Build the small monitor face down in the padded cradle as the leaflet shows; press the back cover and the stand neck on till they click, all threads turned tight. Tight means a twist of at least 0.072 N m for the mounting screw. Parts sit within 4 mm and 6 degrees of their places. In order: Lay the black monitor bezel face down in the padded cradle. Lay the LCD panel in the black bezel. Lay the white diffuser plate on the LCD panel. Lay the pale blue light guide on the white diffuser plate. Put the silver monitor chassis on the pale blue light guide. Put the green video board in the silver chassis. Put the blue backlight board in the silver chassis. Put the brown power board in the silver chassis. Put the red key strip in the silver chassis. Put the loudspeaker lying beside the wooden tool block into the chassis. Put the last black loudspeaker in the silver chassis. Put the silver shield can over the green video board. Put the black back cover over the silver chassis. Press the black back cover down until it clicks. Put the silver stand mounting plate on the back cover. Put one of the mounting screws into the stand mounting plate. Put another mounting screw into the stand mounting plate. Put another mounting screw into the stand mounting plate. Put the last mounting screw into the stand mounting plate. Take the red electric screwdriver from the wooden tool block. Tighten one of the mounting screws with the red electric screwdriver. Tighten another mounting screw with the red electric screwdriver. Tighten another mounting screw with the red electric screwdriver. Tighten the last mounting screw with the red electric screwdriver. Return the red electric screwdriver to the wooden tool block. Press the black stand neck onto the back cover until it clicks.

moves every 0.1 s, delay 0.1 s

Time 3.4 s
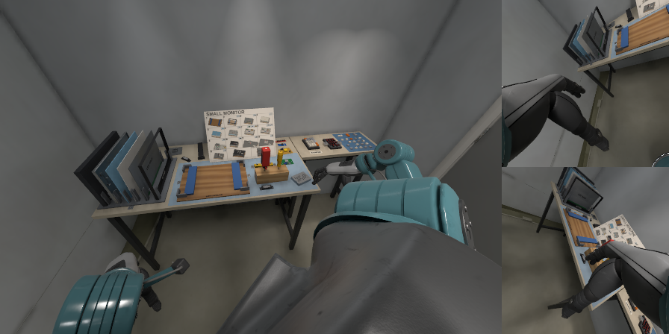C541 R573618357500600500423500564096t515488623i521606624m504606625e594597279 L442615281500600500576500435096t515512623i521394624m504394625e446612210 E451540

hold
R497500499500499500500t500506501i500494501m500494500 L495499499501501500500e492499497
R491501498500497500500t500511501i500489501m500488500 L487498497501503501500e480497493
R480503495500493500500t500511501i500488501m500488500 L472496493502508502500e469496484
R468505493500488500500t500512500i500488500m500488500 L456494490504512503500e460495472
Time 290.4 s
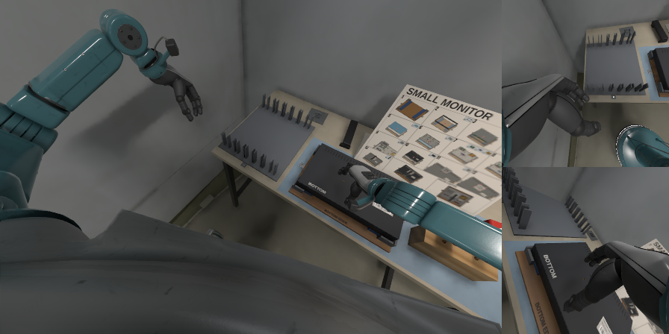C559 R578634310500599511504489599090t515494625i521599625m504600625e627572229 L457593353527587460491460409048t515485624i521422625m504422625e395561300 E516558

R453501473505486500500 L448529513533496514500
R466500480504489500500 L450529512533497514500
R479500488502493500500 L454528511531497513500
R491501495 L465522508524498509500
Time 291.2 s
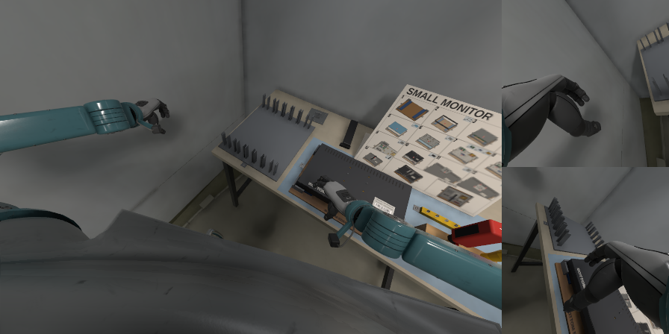C559 R559634300497598517484482597090t515494625i521599625m504600625e624578226 L426611362501597526499526403048t515485624i521422625m504422625e376548277 E516558

hold
B501500496
B506500485
B512500470
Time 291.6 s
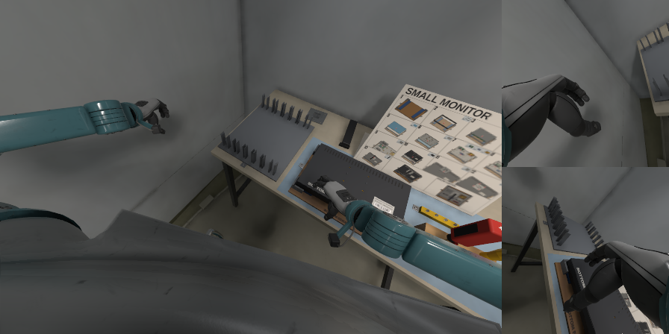C559 R559634300497598517484482597090t515494625i521599625m504600625e624578227 L426611362501597526499526403048t515485624i521422625m504422625e375548276 E516558

B518499455
B523499443
B526499434
B528498430
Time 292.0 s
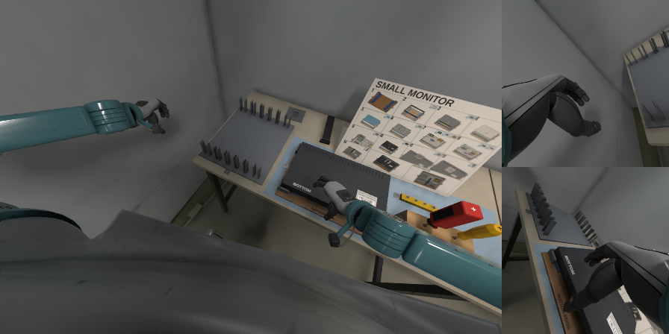C559 R559634300497598517484482597090t515494625i521599625m504600625e624578228 L426611362500597526499526403048t515485624i521422625m504422625e374548272 E516558

B528498431
B526498435
B522499443
B517499455
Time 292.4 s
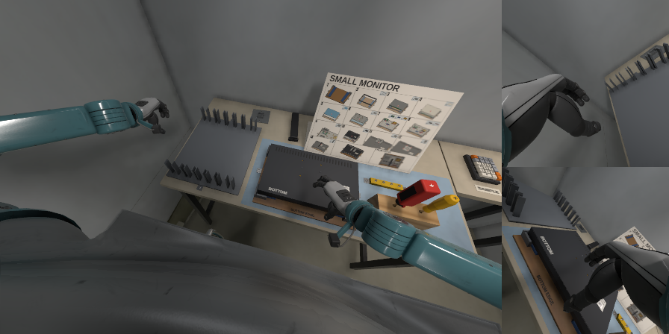C559 R559634299497598517484483597090t515494625i521599625m504600625e623578227 L426611362500597526499526403048t515485624i521422625m504422625e374548272 E516558

B512500469
B506500485
B503501491
B506503483
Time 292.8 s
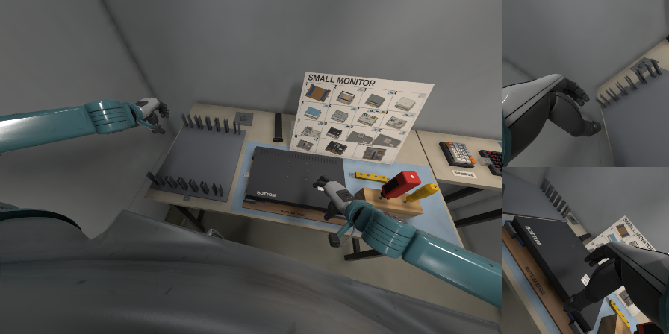C559 R559634299497598517484483597090t515494625i521599625m504600625e624578226 L426611362500597526499526403048t515485624i521422625m504422625e375548276 E516558

B512505467
B518507452
B522509441
B525510434
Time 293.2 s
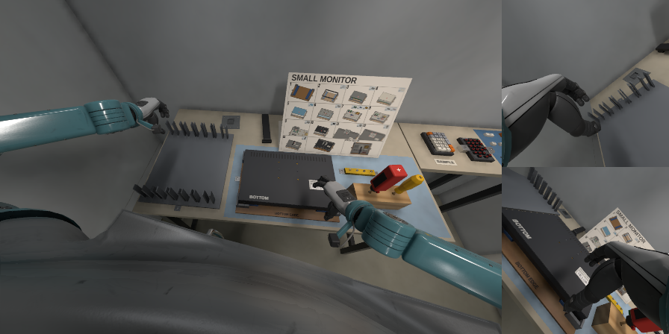C559 R559634300497598517484482597090t515494625i521599625m504600625e624578228 L426611362500597526499526403048t515485624i521422625m504422625e375548272 E516558

B526510430
B525510431
B523509436
R500500500 B520508445
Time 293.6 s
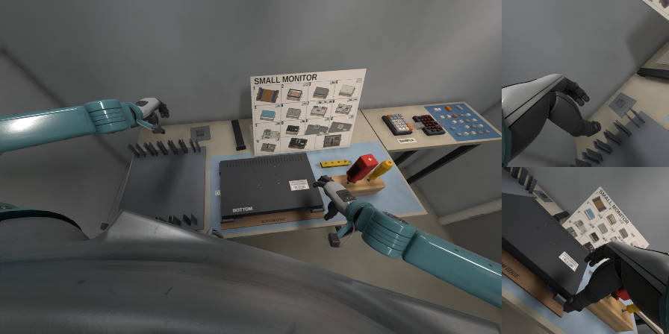C559 R559634299497598517484483597090t515494625i521599625m504600625e624578227 L426611362500597526499526403048t515485624i521422625m504422625e375548272 E516558

B516507458
B510505472
B504502488
hold
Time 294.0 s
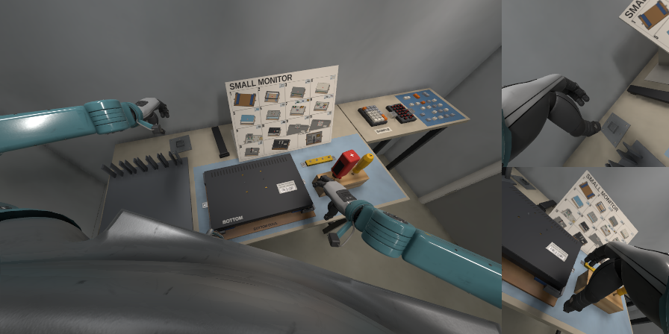C559 R559634300497598517484483597090t515494625i521599625m504600625e624578226 L426612362500597526499526403048t515485624i521422625m504422625e375548275 E516558

hold
hold
hold
hold
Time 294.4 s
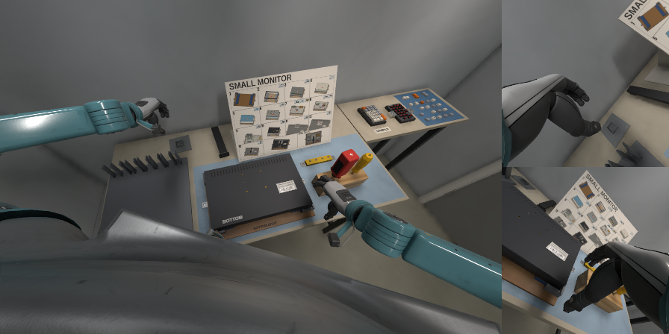C559 R559634300497598517484482597090t515494625i521599625m504600625e624578226 L426611362500597526499526403048t515485624i521422625m504422625e376548277 E516558

hold
L499505503499499500500
L497513507498497500500
L494525514496494499500
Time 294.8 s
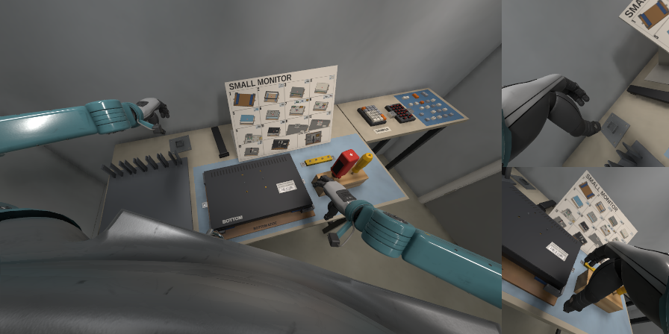C559 R559634300497598517484482597090t515494625i521599625m504600625e624578226 L425613363500597525500525403048t515485624i521422625m504422625e376549277 E516558

L492535521494491499500
L490543526492489499500
L489548528491488499500
L488551529491488499500
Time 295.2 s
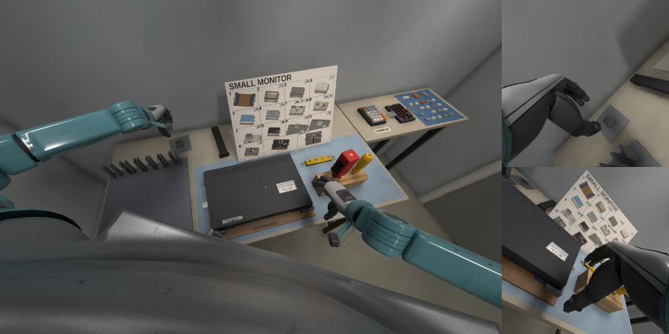C559 R559634300497598517484482597090t515494625i521599625m504600625e624578226 L421628372499599515514515402048t515485624i521422625m504422625e382563282 E516558

L488551529491488499500
L489548527492488499500
L491543524494490499500
L494531514497494500500
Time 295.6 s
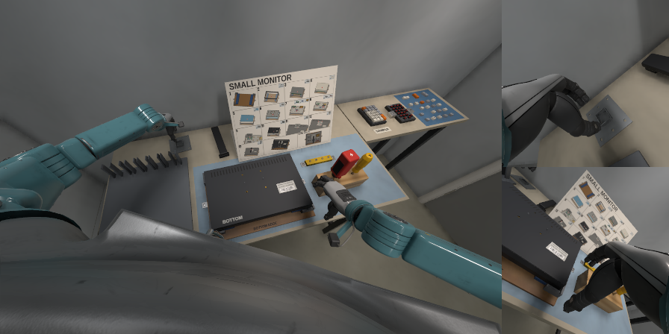C559 R559634300497598517484483597090t515494625i521599625m504600625e624578226 L417649383500600502530502405048t515485624i521422625m504422625e398577292 E516558

L497517505
L499507501
L500502500500500500500
hold
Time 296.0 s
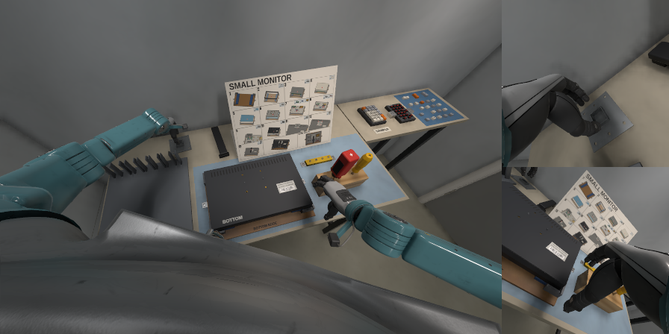C559 R559634300497598517484482597090t515494625i521599625m504600625e624578226 L416656385500600500534500406048t515485624i521422625m504422625e406581296 E516558

hold
L500507500
L501514499
L502517499
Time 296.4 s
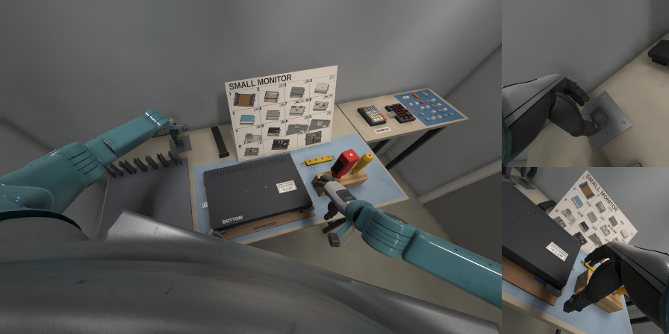C559 R559634300497598517484482597090t515494625i521599625m504600625e624578226 L416658385500600500533500406048t515485624i521422625m504422625e407581296 E516558

L501516500501499501500
L501513500
L500508500500500500500
L500504500
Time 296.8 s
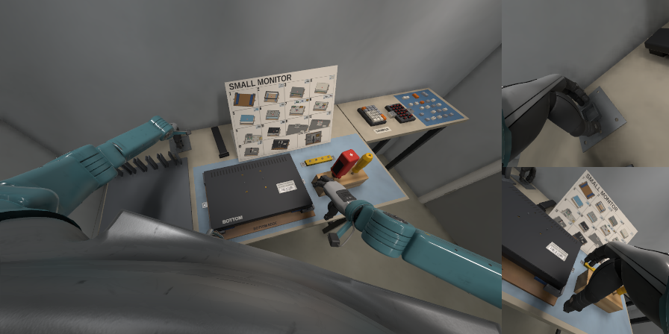C559 R559634300497598517484482597090t515494625i521599625m504600625e624578226 L416664385499600500534501406048t515485624i521422625m504422625e411584297 E516558

hold
hold
Lt500496500i500502500m500502500
Lt500494500i500505500m500505500
Lt500494500
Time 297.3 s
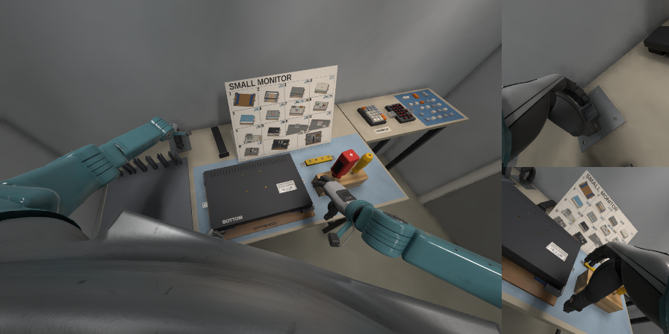C559 R559634300497598517484482597090t515494625i521599625m504600625e624578226 L416664385500600500534500406046t515483624i521423625m504423625e412584297 E516558

Lt500496500i500504500m500505500
Lt500496500i500504500m500504500
Li500504500m500504500
Lt500497500i500504500m500504500
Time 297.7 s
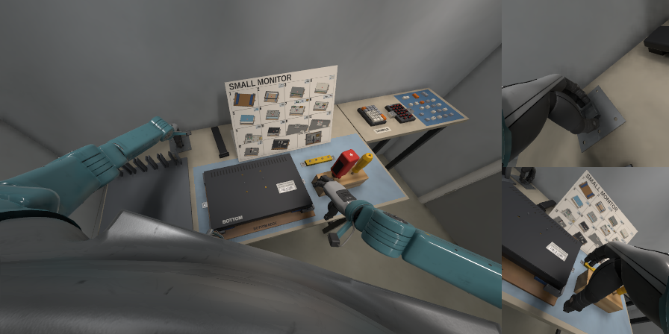C559 R559634300497598517484482597090t515494625i521599625m504600625e624578226 L416664385500600500534500406034t515478624i521428625m504428625e412584297 E516558

Lt499500500i500501500m500499500
Lt500495499i500502500m500501500
Lt501489498i500505499m500502499
Lt501484496i500509498m500505498
hold
Li500510498m500506499
Lt501486497
hold
L500498500
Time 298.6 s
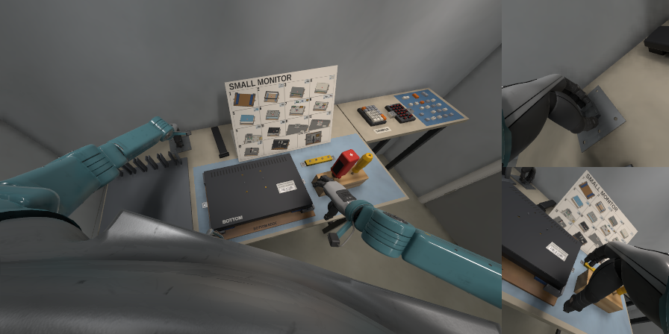C559 R559634300497598517484482597090t515494625i521599625m504600625e624578226 L416664385500600500534500406030t515475624i521430625m504430625e412584297 E516558

L500488500
L500475500500501500500e481488497
L504460498500505500500
L510449494500510500500
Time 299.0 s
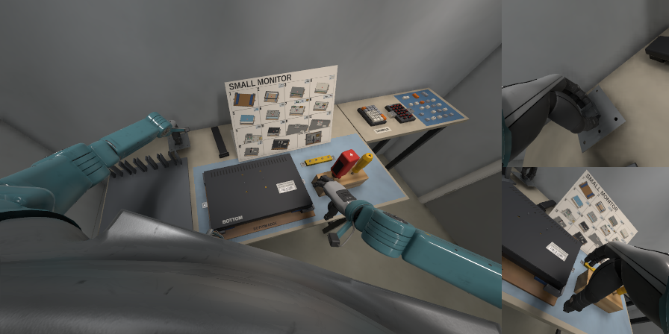C559 R559634300497598517484482597090t515494625i521599625m504600625e624578226 L416657385500600500533501406030t515475624i521431625m504430625e408582296 E516558

L518446488500516500500
L527452481499521500500
L539468473499524500500
L549484468499527499500
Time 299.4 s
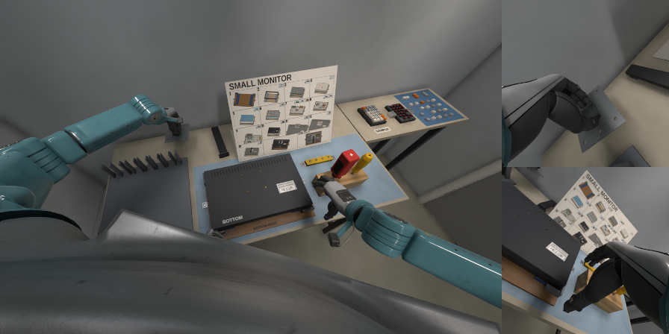C559 R559634300497598517484482597090t515494625i521599625m504600625e624578226 L425637379499600501509501400030t515475624i521431625m504430625e395573292 E516558

L556495463499528499500e492494495
L559499461499529500500
L560500461500529500500
L560501461499529499500
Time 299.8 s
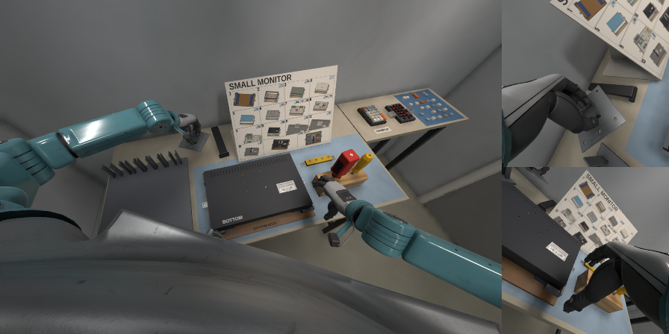C559 R559634300497598517484483597090t515494625i521599625m504600625e624578226 L449634364499600501469500405030t515475624i521431625m504430625e391570290 E516558

L559500461499529499500
L559499462499529499500
L559500462499529500500
L559500462500529500500
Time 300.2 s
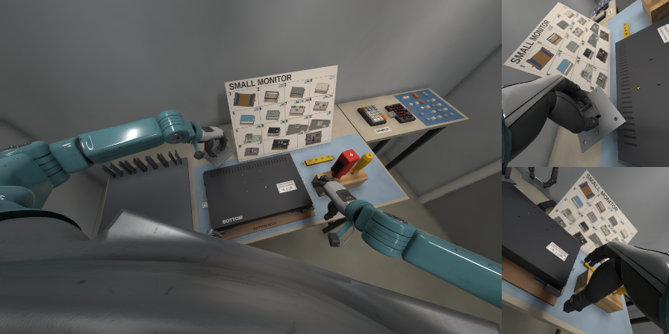C559 R559634300497598517484482597090t515494625i521599625m504600625e624578226 L473635347500600500433500426030t515475624i521431625m504430625e395574291 E516558

L559500461500529499500e526511516
L557502462499528499500e530510517
L548515468499526500500
L537528476500522500500
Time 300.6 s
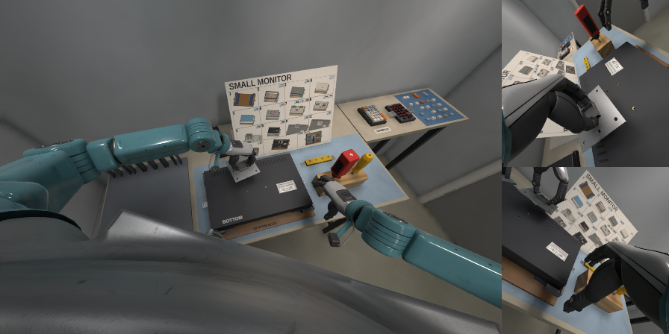C559 R559634300497598517484482597090t515494625i521599625m504600625e624578226 L498636332500600500409500459030t515475624i521431625m504430625e406579298 E516558

L521527487500513499500
L507518495
L500509499500501500500
hold
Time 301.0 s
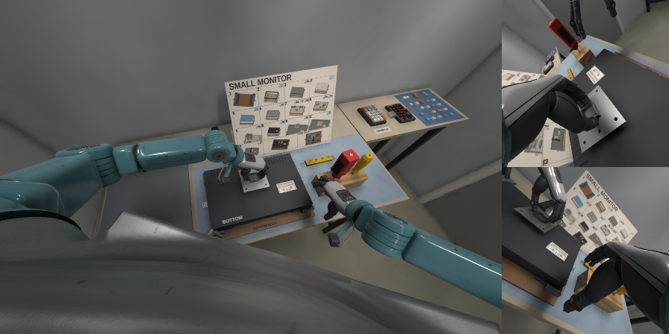C559 R559634300497598517484483597090t515494625i521599625m504600625e624578226 L505646327500600500403500475030t515475624i521431625m504430625e414584299 E516558

hold
hold
L500502500500499500500
L501505500501499500500
L501507499
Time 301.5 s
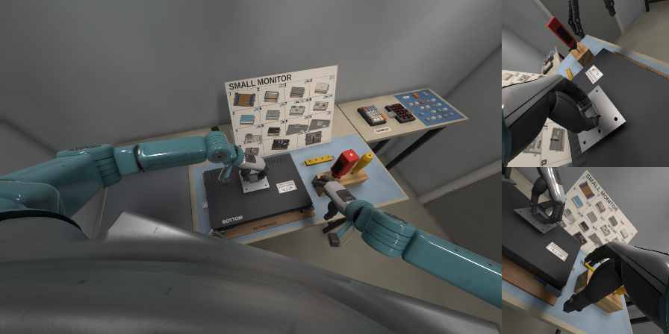C559 R559634300497598517484482597090t515494625i521599625m504600625e624578226 L505646327500600500403500475030t515475624i521431625m504430625e415584299 E516558

L501507499
L500505500
L500503500
L500502500
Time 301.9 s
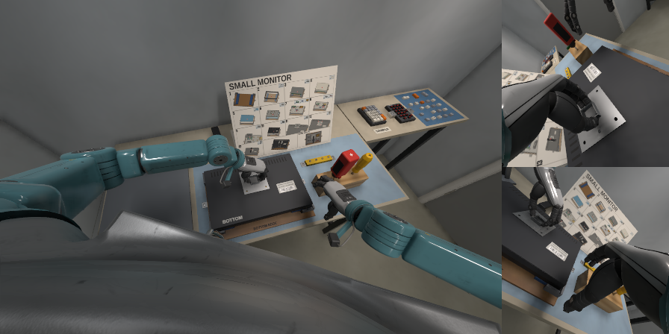C559 R559634300497598517484482597090t515494625i521599625m504600625e624578226 L505649326500600501403500474030t515475624i521431625m504430625e415586298 E516558

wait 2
Lt501492499i500505499m500503499
Lt500499500i500500501m500501500
Lt500501500i500499500m500499500
Lt500501500i500498500m500498500
Lt500502500i500498500m500497500
L500500500t500502500i500497500m500497500
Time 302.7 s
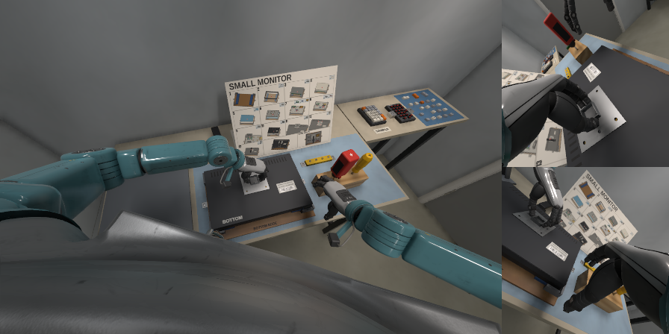C559 R559634300497598517484482597090t515494625i521599625m504600625e624578226 L505649327500600501403500474033t515478625i521429626m504429626e416586298 E516558

Lt500506500i500494500m500494500
hold
hold
hold
